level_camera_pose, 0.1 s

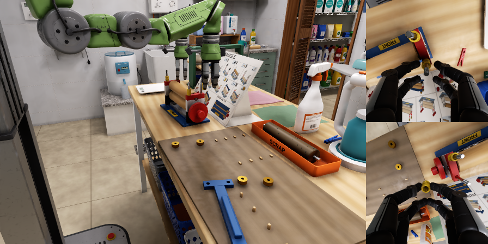R 96 248 908, 0 100 -1, -3 1 100, 11, tips 19 -15 146, 18 12 146, -18 5 145, -18 -5 146. L -12 289 1222, -2 100 1, -3 -1 100, 27, tips 18 21 146, 18 -22 146, -18 -21 146, -18 21 147. Base. Camera 443, -1 40 91, 100 1 0
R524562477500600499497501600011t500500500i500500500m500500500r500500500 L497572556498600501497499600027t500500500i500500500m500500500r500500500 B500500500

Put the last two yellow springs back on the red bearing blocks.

R523557489500600500497500600000t500512495i500482492m500483492r500517491 Lm500501500
